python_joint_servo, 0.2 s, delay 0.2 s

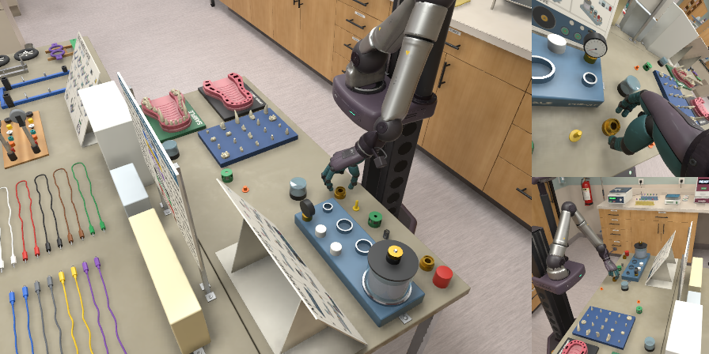R joints -93 41 -29 120 -37 32 128, 298 291 43, 0 0 -100, 91 -41 0, 45, tips 15 16 124, 24 76 125, 6 77 125, -10 40 66, -21 39 60. Torso joints 677. Base. Camera 792 1080 923, -23 -70 -67, -94 35 -5
arm.servo_j([-1.623, 0.711, -0.499, 2.095, -0.654, 0.551, 2.238])
arm.gripper.move(0.045)
arm.move_thumb(0.015, 0.016, 0.124)
arm.move_index(0.024, 0.076, 0.125)
arm.move_middle(0.006, 0.077, 0.125)
arm.move_ring(-0.010, 0.040, 0.066)
arm.move_little(-0.021, 0.039, 0.060)
torso.move(0.677)
base.move(0.000, 0.000, 0.000)

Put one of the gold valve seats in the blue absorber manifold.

arm.servo_j([-1.625, 0.745, -0.499, 2.092, -0.653, 0.525, 2.256])
arm.move_ring(-0.010, 0.040, 0.065)
